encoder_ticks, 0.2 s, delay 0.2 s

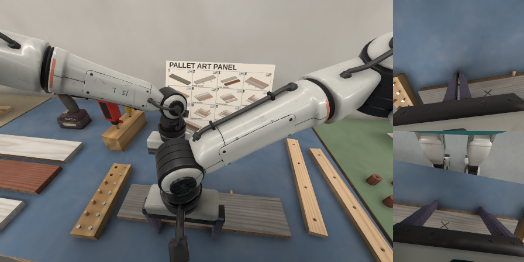R joints 106 5 -108 115 99 -68 112, 294 26 14, 0 0 -100, 11 99 0, 128. L joints 115 11 -129 91 -54 64 52, 433 62 17, -13 1 -99, -13 -99 1, 6. Torso joints 254. Base. Head 0 40. Camera 155 0 453, 77 0 -64, 0 -100 0
3260,2106,815,3355,3169,1273,3318,128,3357,2175,584,3081,1429,2774,2645,6,254,0,0,2048,2047,2503

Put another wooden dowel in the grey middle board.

3261,2108,816,3355,3167,1271,3323,128,3352,2169,586,3072,1433,2781,2639,21,254,0,0,2048,2047,2503
